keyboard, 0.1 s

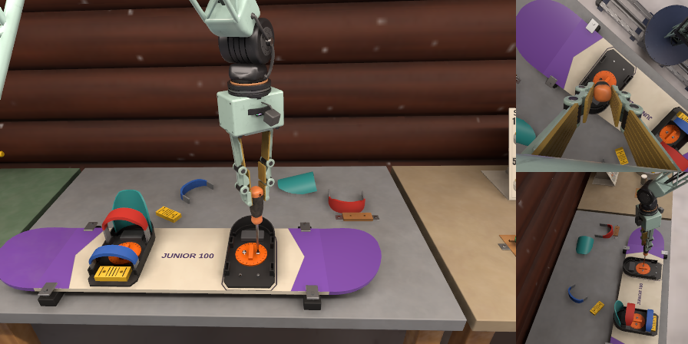R -22 477 714, 1 100 -6, -88 -2 -48, 32. Camera 717, -2 51 86, 100 3 0

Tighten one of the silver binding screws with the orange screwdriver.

> d1 e10 x15
